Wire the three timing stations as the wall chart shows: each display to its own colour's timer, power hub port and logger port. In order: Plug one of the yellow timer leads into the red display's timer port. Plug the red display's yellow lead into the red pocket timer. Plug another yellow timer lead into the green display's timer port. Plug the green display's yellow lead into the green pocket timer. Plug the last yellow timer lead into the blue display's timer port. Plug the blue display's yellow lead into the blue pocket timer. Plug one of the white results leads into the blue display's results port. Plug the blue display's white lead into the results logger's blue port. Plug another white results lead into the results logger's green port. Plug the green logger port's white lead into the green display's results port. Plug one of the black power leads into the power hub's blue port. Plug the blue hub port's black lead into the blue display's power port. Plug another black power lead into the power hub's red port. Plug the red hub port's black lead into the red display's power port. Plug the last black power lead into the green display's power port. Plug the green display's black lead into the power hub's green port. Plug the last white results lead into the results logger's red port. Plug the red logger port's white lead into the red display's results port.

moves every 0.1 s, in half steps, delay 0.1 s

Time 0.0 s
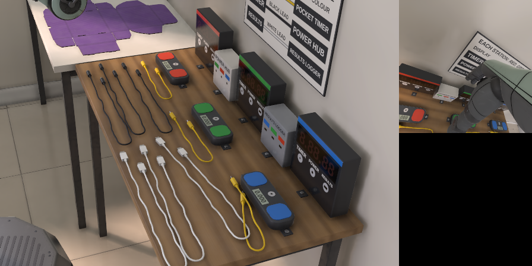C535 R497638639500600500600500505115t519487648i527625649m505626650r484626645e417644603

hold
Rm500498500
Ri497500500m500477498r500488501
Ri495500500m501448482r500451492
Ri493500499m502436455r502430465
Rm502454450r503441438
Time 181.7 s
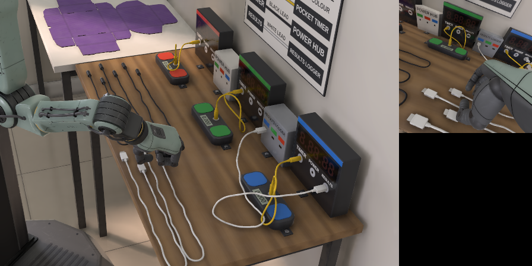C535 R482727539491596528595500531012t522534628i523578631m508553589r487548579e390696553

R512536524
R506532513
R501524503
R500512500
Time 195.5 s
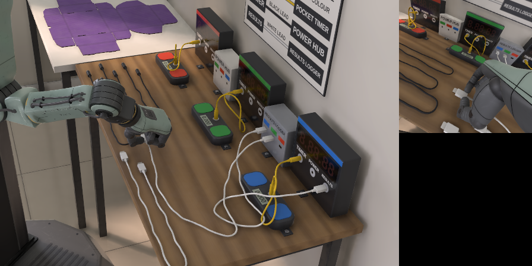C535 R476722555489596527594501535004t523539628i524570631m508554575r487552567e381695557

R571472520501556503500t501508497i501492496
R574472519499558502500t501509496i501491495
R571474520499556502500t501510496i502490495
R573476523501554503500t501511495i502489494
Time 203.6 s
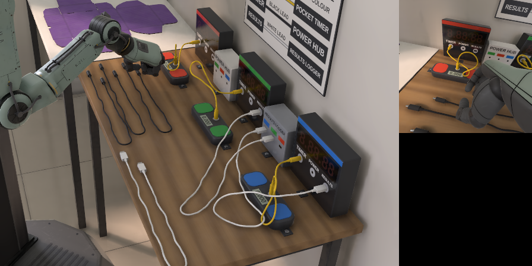C535 R460722650488590541596500528008t523536629i524574630m508552589r487548579e386696550

R476516519500484500500
R488508508502492501500
hold
hold
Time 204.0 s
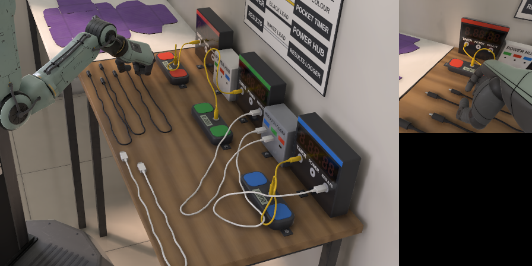C535 R456724653485590541593500535009t523536629i524576630m508552590r487548579e386696549

hold
hold
R500500500
R497500503
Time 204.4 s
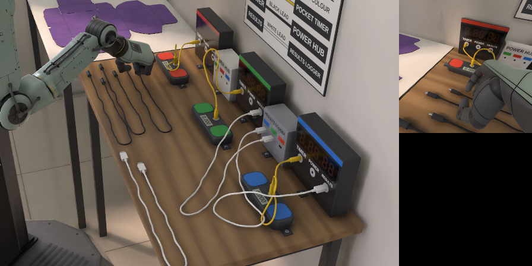C535 R457724653485590541594500535009t523536629i524576630m508552590r487548579e386696549

R499500504
hold
hold
hold
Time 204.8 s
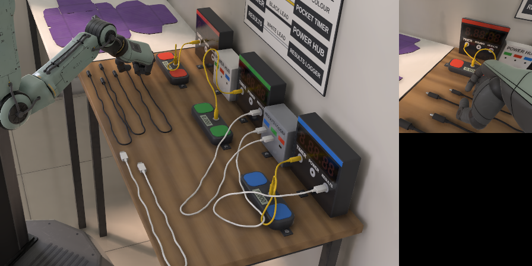C535 R457724653485590541594500535009t523536629i524576630m508552590r487548579e386696550

hold
R504508512497500503500
R508518524495502509500
R511530534496504511500
R513536535496506511500
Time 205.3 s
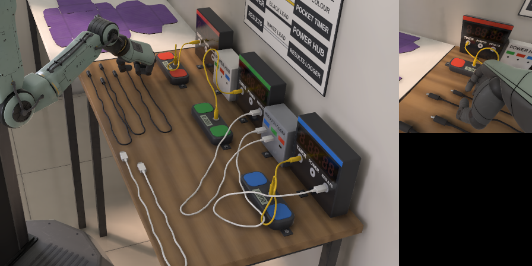C535 R457727657481590539594504534009t523536629i524576630m508552590r487548579e390696555

R507534522
R502528507499502502500
R500516500
hold
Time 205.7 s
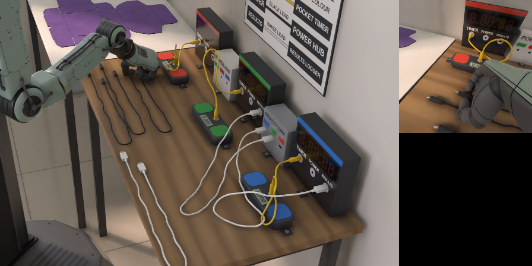C535 R459733661479590538594509532008t523536629i524575629m508552590r487548579e393696558

Ri499501502
Rt500501500i500500502
Rt500504500i500497502
Ri500497501
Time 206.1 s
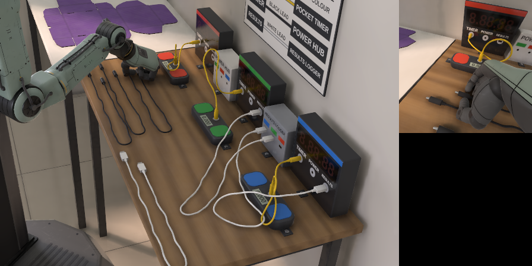C535 R459733661479590539594508532007t523537629i524574629m508552590r487548579e393696558

Rt500504500i500496501
Rt500503500i500496501
Ri500496501
Rt499503500i500496501
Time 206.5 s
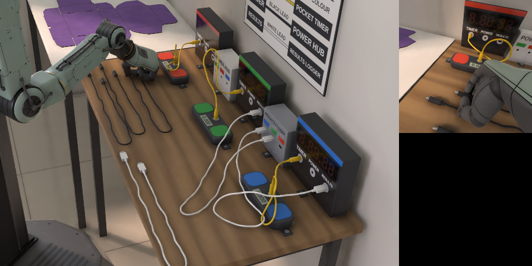C535 R459733661479590539594508532001t523541629i525569630m508552590r487548579e393696558

Rt500500499i500499500
Rt500504497i500497498m500500497r500501498
Rt501508495i501494496m500499496r500500496
R496504499t501509496i501493497
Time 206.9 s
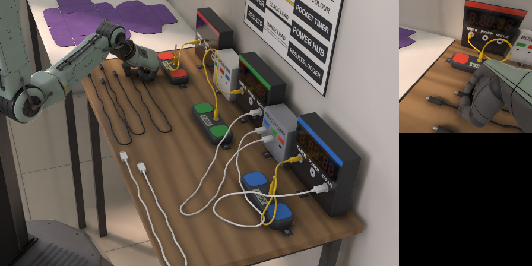C535 R459733661479590538594508532000t522542628i525568629m508553588r487549578e393696558

R496498499t501509496i501492497m500500496r500500497
R498490499m500500496r500500497
R498480499t501507497m500500496r500500497
R500474500t501504499i501496498m500500496r500501497
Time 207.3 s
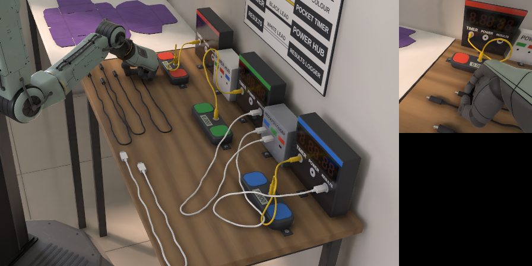C535 R459732661479590538594509532000t523543628i525568630m508552583r487548574e393696558

R500482500t500503499m500500496r500501497
Rm500500496r500501497
Ri500497499m500500497r500501497
Rm500501498
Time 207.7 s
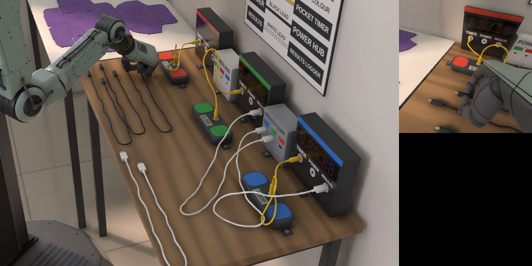C535 R459729661479590538594509532000t522543628i525568630m509552578r487550569e393696558

R501498498t501505498i501495498m500502499r500502499
R503482499t502509496i502491495
R506468496500504500500t502512494i502489493
R522464482499518497500i502489493
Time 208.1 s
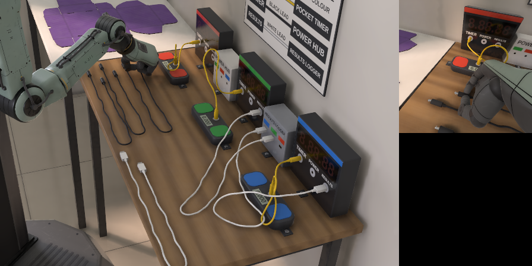C535 R459726660479590538595509531000t523543628i525567630m509554577r487552568e393696559

R537470469498534495500t502513494i503488493m500500499r499500499
R553478456496548492500t502516492i503485491
R565482445495558492500t502518490i503482489
R573482442495564492500t502521488i502480486
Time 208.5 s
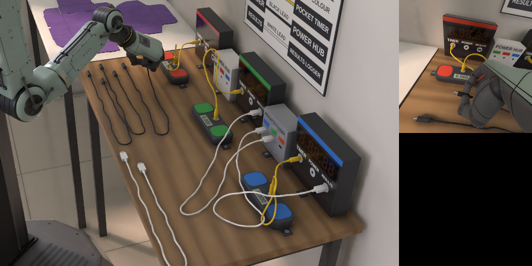C535 R469720652494591541600505503000t523544628i527568630m509554576r486552568e394696559

R575482443493566491500t503523486i503477484
R575482443491568490500t504526484i505475482
R577482443488568491500t504527483i506474480
R579482444488566493500
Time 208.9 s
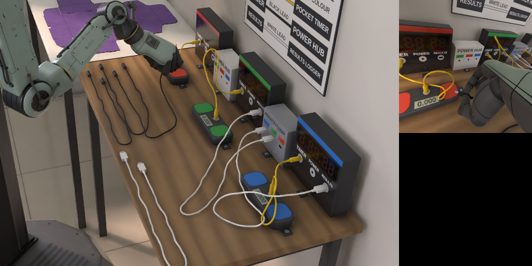C535 R487716639519592533589498454000t523544628i525567631m509554576r486552567e400694568

R579482444489566496500t504526483
R579482444488568498500
R577486448488566498500
R569506459490552498500
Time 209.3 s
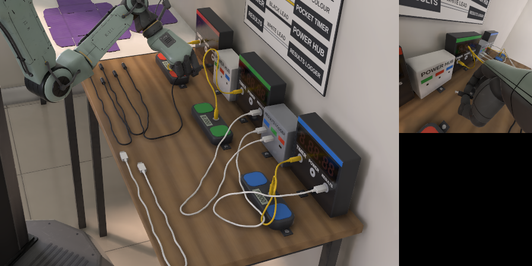C535 R505712626533594513555492417000t523544628i525567631m509554576r486552567e414689582

R557528474491538501500t504528481i506473480
R537538488496522500500
R518534496498508499500
R506522500
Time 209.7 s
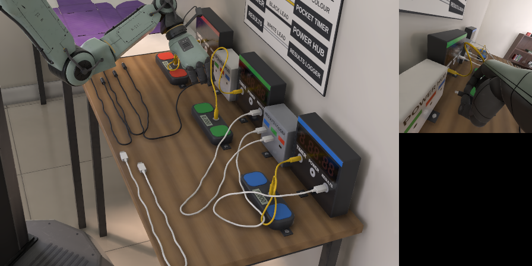C535 R515719621534594500533488407000t523544629i525567631m509554576r486552567e422684587

hold
Rt504527482i506474481
Rt503523486i505477485m500501498r500501499
Rt502519489i504481488m500501497r500501498
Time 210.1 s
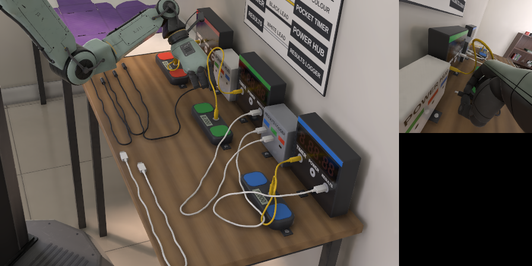C535 R516720621535594500533487407000t523544629i524567631m509554576r486552567e422684587

R507500503506498500500t502515492i503485491r500501498
R516500504513498500500t502514492i503486491m499500500r500500499
R523500507516496502500r500500501
R526498510516496502500m500499502
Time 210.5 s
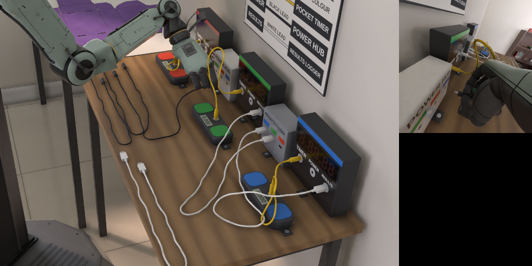C535 R518720622534594506535493406000t523544629i526567632m508555573r486552566e424684586

R522498508510498502500t502516491i502485490
R517500506t501515492i501485491
R513500505502500501500
R513500505
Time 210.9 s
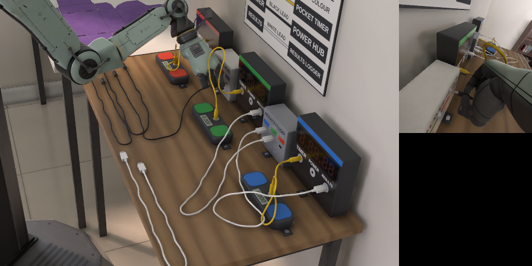C535 R523720624533594512536500407000t523544629i527567632m508554575r486552567e427683587

Rt502516491i499484490
Rt504519489i499482488m500500501
Rt506521488i500479486r500499501
R503498503t507524485i502477483
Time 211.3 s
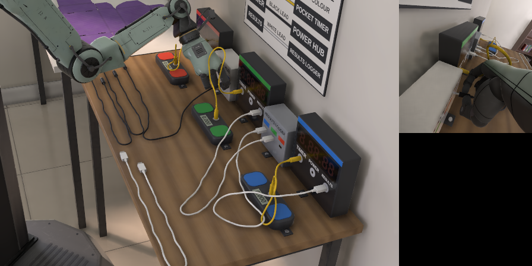C535 R524720624533594513536500407000t519545629i526567632m508554575r486552567e427682588

Rt506520488i504479486m500501499r500500499
Rt505518490i504481488
Rt506521488i505478485r500500499
Rt507525485i506475482r500500501
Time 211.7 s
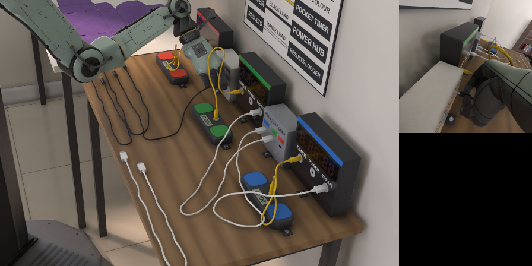C535 R524720624533594513536500407000t519545629i524568632m508555575r486552566e427682588

R504498501t507527482i506473479m500499501
R506498502t508528481i507472478
hold
hold
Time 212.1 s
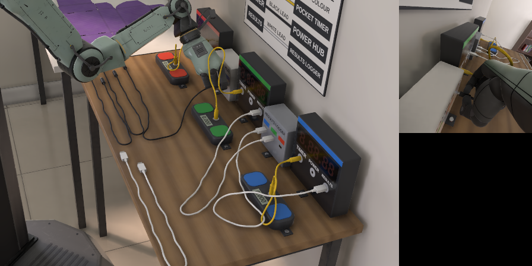C535 R524720624533594513536500407000t519545628i524568632m508554576r486552567e428682588

R509498505501502498500
R514496507501504498500
R518496509500504500500
R524496511500504500500
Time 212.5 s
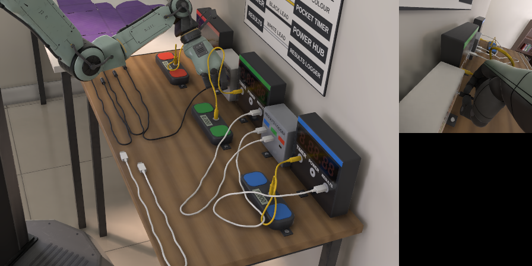C535 R525720625533594512534500406000t519545628i524568632m508554576r486552567e429681589

R526496512
R521496508
R521496508
hold
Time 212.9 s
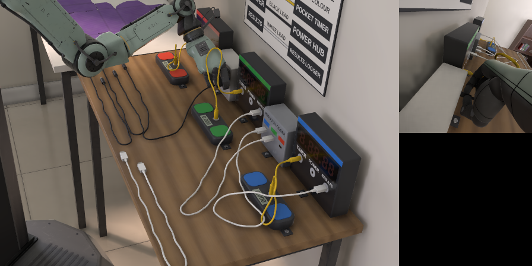C535 R526720626533594511532500405000t518545628i524568632m508554576r486552567e431679590

hold
R513496505501498498500t508525484i506474481m500500501r501499501
R504494501501496498500t506512493i503487490m500499506r501498505
R493490497501494498500t505496500i500504496m500499510r501497508
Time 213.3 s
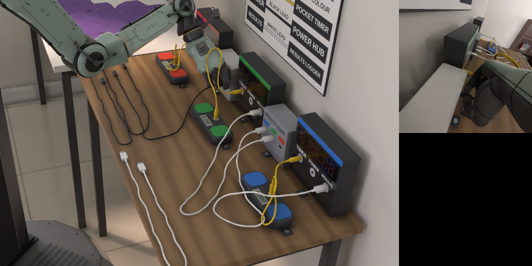C535 R526720625534593512534500406000t519545628i524568632m508553579r487550570e430680590

R479484492500494500500t504500500i500500498m500501509r500499506
R463476490497488501500t503497500i500503499m500500507r500499507
R451474494495480502500t501494500i499506501m500499504r500499505
R442470502493464502500t500493500i499507500m500499503r500499504
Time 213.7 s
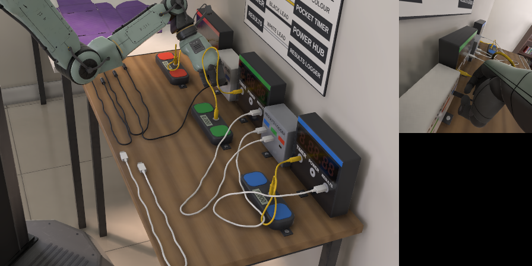C535 R519715624532594514543499409001t523542628i524572630m508553588r487549578e423684585

R432466511491448501500
R416472524491440501500
R404482534496436500500
R400502546501440498500
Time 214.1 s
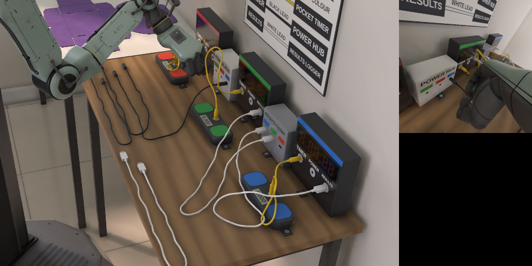C535 R498709631523595522580494441008t522537628i524576630m508552589r487548580e408692575

R403520553505444498500
R406528557508448501500
R406526557509448504500
R406528557509448504500
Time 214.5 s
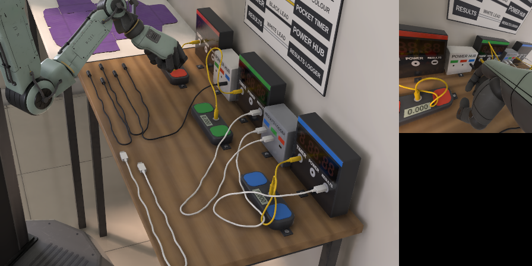C535 R479714642514594532596496472008t522537628i524576630m508552589r487548580e396695562

R406528557509448504500
R405528559509448504500
R407528559509450505500
R415526556507454505500
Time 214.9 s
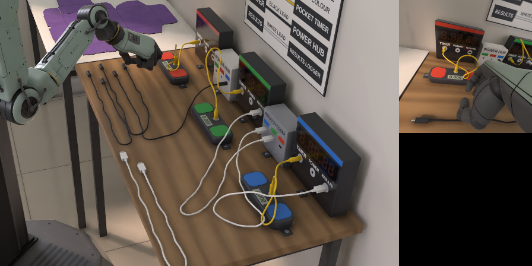C535 R458720655498592539599498510008t522537628i524576630m508552589r487548580e390696554

R424522548507458505500
R442518536506468507500
R463512525504478506500
R482506513
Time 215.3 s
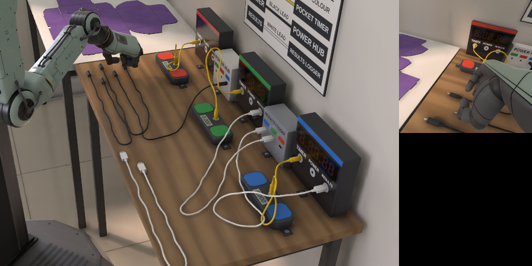C535 R444723664485590540594500535008t522537628i524576630m508552589r487548580e389696552

R494502504
hold
hold
R507512509500498500500
R512524519
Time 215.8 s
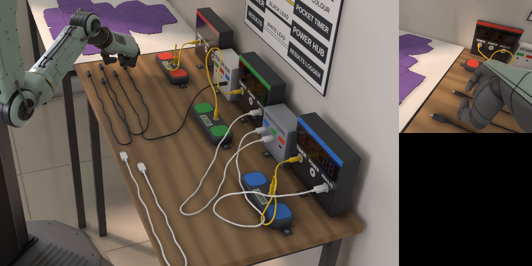C535 R444725665484590540593500536008t522537628i524576630m508552589r487548580e389696553

R514534525
R515538523
R510534514503498499500
R502528505
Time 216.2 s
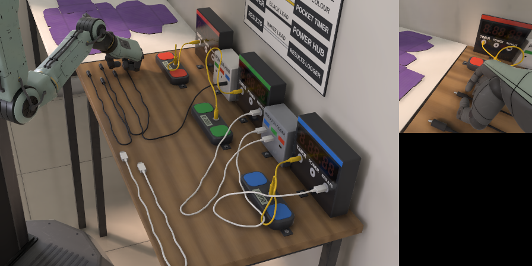C535 R447731670484590540593500537008t522537628i524576630m508552589r487548580e391696556

R501516498
Ri500500501
Rt499503501i500497501
Rt499504501i500496501
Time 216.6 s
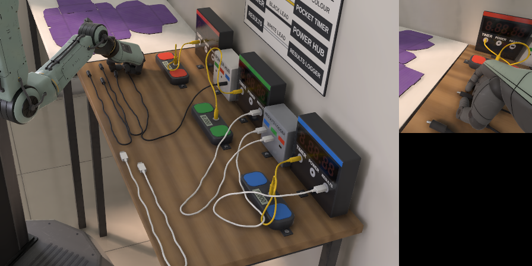C535 R447733670484590541593499537008t523537628i524576630m508552589r487548580e391696556

Ri501496501
Ri501495500
Ri501495500
Rt498502500i500495500
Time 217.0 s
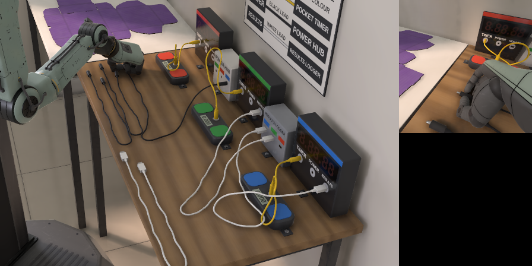C535 R447733670484590541593499537001t524541628i525570631m508552589r487548580e390696556

Rt498502500i500495500
Rt499500500i500499499
Rt500504498i501496497m500500498r500500498
Rt500508497i501493496m500499496r500500496
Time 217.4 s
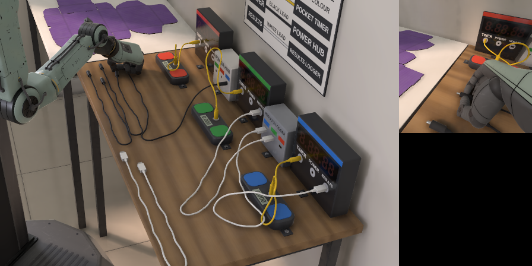C535 R447733670484590541593499537000t523541628i525567630m508552589r487548580e391696556

R498502499t500509497i501492496
R500494500t500509497i502492496m500500496r500500496
R500486500t500509496i502491496m500500496r500500497
R500476500t500506498i501494498m500500496r500500497
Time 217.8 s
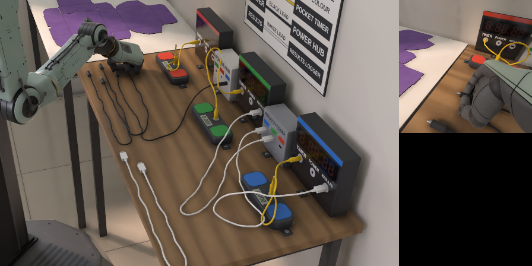C535 R447733670484590541593500537000t523542628i525567630m508552584r487548575e391696556

R500478500t500503499i500496499m500500496r500501497
Rm500500496r500501497
R500498500m500500496r500501497
Rt501504498m500501497r500501497
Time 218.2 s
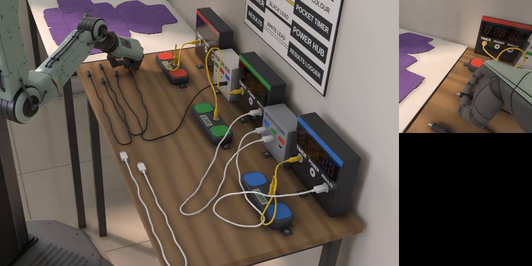C535 R447729670484590541593500537000t523542628i525567631m508552579r487549570e391696556

hold
R501490498t501507497i501493496r500501499
R502472494498502499500t501512494i502489493m500501500
R511462483498506499500t502513494i503488493
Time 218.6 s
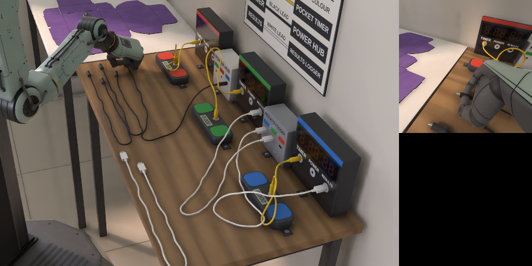C535 R447727669484590541593500537000t523542628i525566630m508553577r487551568e391696556

R525464462497510497500t502514493i503487493m500501499r500501499
R540468440494516493500t502517491i502484490
R550470425493522491500t502515492i497487491
R555472416491524490500t504517490i496485490
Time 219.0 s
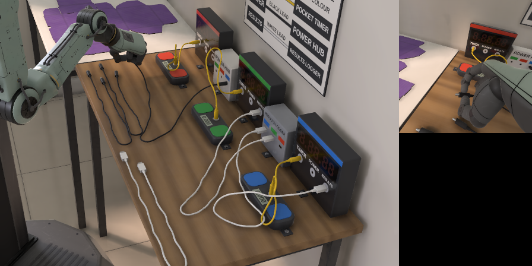C535 R454720659491592539596497528000t521543629i530565630m508554576r487552568e389696553

R557474410490526492500t506520488i500483488
R559472411490526492500t506522486i501480486
R558472413488526491500t506525485i505478484
R558474413486526491500t506527483i506476482
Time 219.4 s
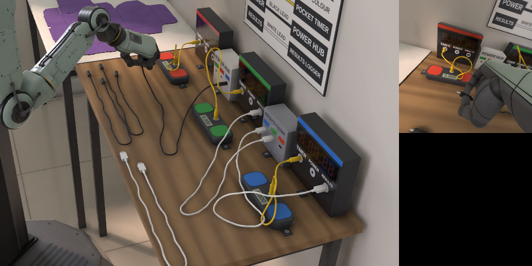C535 R469713637506594533599492507000t522543628i525566631m508554576r487552567e387696550

R559472411488526493500
R559472411488526493500i506476481
R560472414486528493500
R560472414485528494500
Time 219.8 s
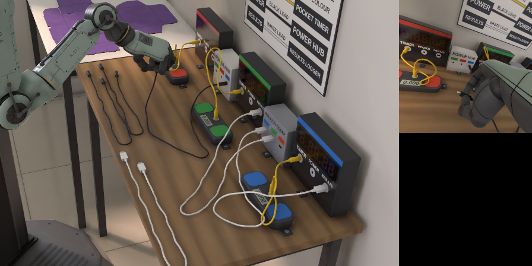C535 R481707619515596524599487490000t522543628i525566631m508554576r487552567e387696551

R560472414487526495500
R560472414487526495500
R560472414487528495500
R562472414485528494500
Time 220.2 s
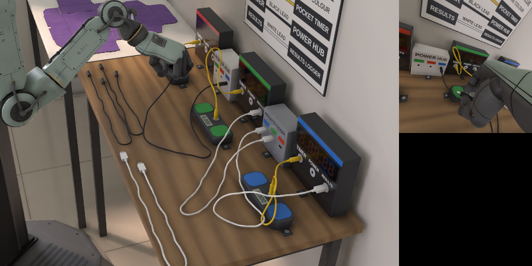C535 R494701599521597512595483472000t522543628i525566631m508554576r487552567e393696556

R563472412484528496500
R563472412485528499500
R562472414485528499500
R562472414485528499500
